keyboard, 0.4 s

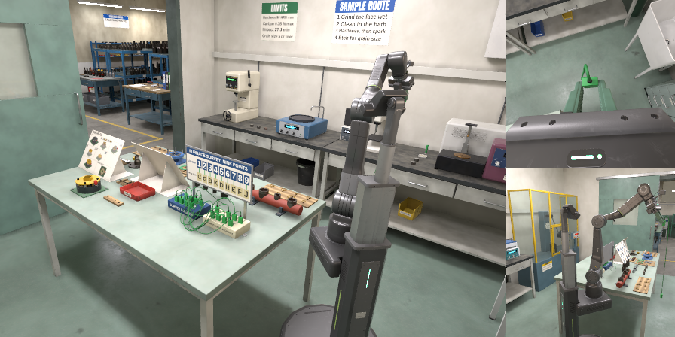R 784 249 1725, 43 82 37, 65 0 -76, 24. Base. Camera 948, 1 36 93, 100 -4 0

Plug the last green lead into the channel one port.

> d104 f2 s29 e3 x24
